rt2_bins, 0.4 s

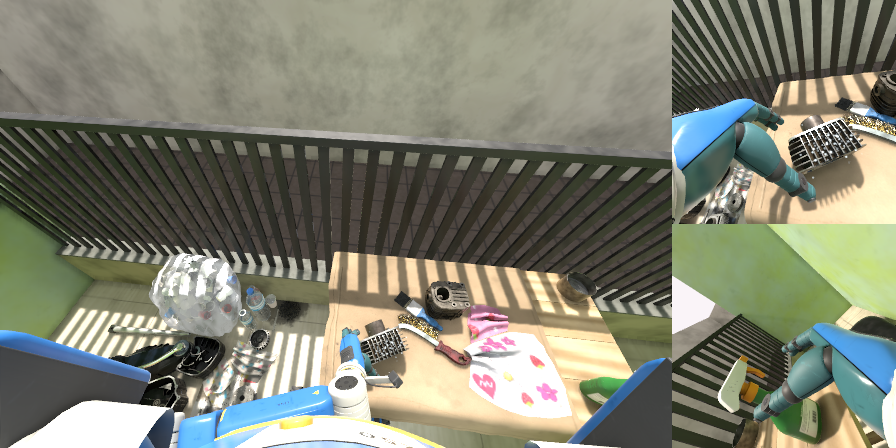R 182 -710 167, 92 -39 7, -37 -92 -15, 94, tips 15 -9 124, 21 98 126, 4 102 126. L 300 -60 151, 13 -41 -90, -88 -46 9, 96, tips 16 12 123, 21 -106 124, 4 -107 125. Base. Camera 127 3 886, 64 5 -77, 7 -100 0

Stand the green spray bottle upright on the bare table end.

1 128 128 128 128 128 128 6 128 128 128 128 128 128 128 128 128 128 128 128 128 128 128 0 128 128 128 128 128 128 128 128 128 128 128 128
